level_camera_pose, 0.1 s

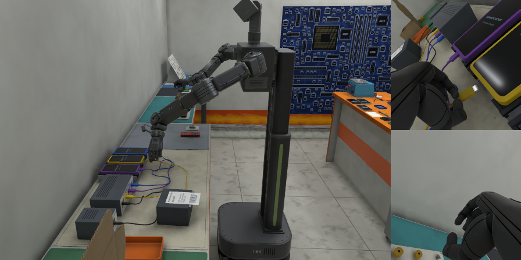R -128 483 2114, -50 84 22, -72 -54 44, 7, tips 15 25 91, 15 53 92, 6 37 62, -8 34 55, -18 33 50. L -206 649 1347, -6 100 -3, 8 3 100, 0, tips 15 -31 90, 16 -44 91, 5 -36 59, -8 -34 52, -18 -34 47. Base. Camera 681, 0 34 94, 100 1 0
R468621778450584522428446544007t500500500i500500500m500500500r500500500l500500500 L449662587494600497508503600000t500500500i500500500m500500500r500500500l500500500 B500500500

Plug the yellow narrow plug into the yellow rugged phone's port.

L448662587496600495501505600000t501496498i501504498
